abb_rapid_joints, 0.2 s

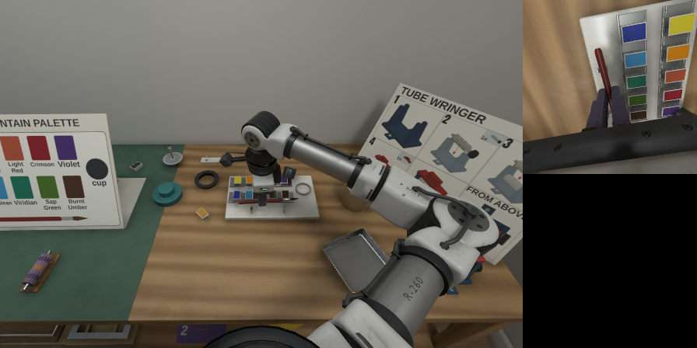R joints 57 86 -87 115 87 -94 143, 691 -2 61, 1 -1 -100, 100 8 1, 8. Torso joints 651. Base. Head 0 45. Camera 251 0 595, 71 0 -71, 0 -100 0
MoveAbsJ [57.2,86.1,-87.1,114.5,86.8,-94.4,142.6], vmax, fine, tool0;
g_MoveTo 7.6;
Set_torso [651.2];
Set_base [0.0,0.0,0.0];
Set_head [0.0,44.9];

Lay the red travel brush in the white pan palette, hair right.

MoveAbsJ [58.1,85.1,-88.0,115.6,85.6,-94.0,146.6], vmax, fine, tool0;
g_MoveTo 0.2;
Set_base [-0.1,-0.1,0.0];
